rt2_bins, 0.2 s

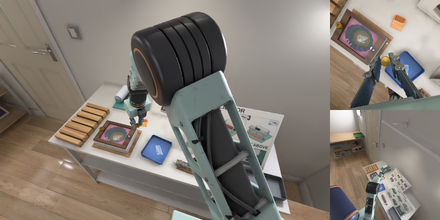R 414 433 179, 12 21 -97, 78 -63 -4, 24. Base. Head 17 46. Camera -3 159 766, 67 21 -72, 30 -96 0

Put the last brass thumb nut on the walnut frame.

0 115 157 101 127 121 134 232 128 128 128 128 128
